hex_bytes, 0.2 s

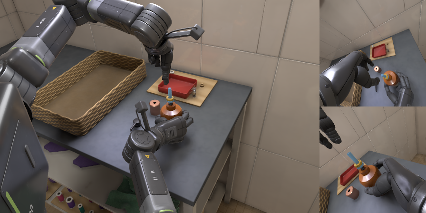R -2 579 664, -8 41 91, 100 0 8, 64, tips 16 8 124, 24 87 125, 6 88 125, -10 43 56, -22 42 51. L -8 427 679, 0 100 0, -11 0 -99, 26, tips 15 -18 125, 15 -75 125, 6 -43 74, -10 -40 66, -21 -39 59. Base. Camera 1472, -4 63 78, 100 7 0

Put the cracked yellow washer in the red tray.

8008008008008008007CC80080080080080080080080080080080080080080080083E8678738027FE6EBB3A800800800800800800800800800800800800800800800800800800
